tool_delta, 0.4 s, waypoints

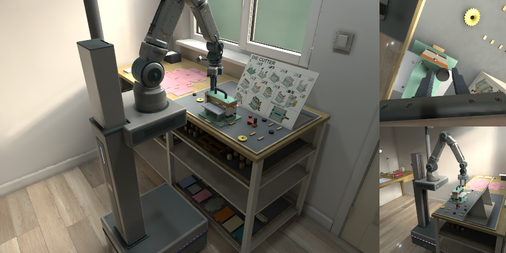R 120 580 1359, 0 100 0, 34 0 94, 34. Base. Camera 738, -1 52 85, 100 2 0

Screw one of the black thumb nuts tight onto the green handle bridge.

R500500500500500460469 B500500500
